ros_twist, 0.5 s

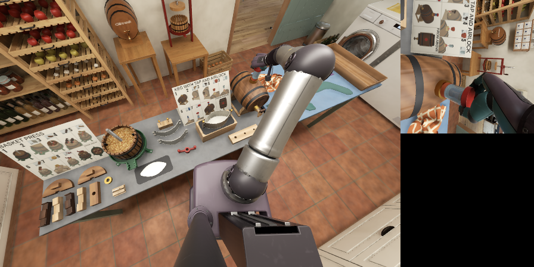R 738 -233 338, 48 -45 -75, 50 85 -19, 17, tips 16 24 124, 15 67 124, 7 45 62, -11 43 56, -22 42 50. Base. Camera 8 151 911, 45 -1 -90, -2 -100 0

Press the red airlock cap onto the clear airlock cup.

twist: {linear: {x: 0.000, y: 0.001, z: 0.003}, angular: {x: 0.00, y: 0.00, z: 0.00}}
gripper: {position: 0.002}
thumb: {thumb_x: -0.002, thumb_y: -0.001, thumb_z: 0.000}
index: {index_x: 0.000, index_y: 0.000, index_z: 0.000}
middle: {middle_x: 0.000, middle_y: 0.000, middle_z: 0.000}
ring: {ring_x: 0.000, ring_y: 0.000, ring_z: 0.000}
little: {little_x: 0.000, little_y: 0.000, little_z: 0.000}
cmd_vel: {linear: {x: 0.000, y: 0.000}, angular: {z: 0.000}}
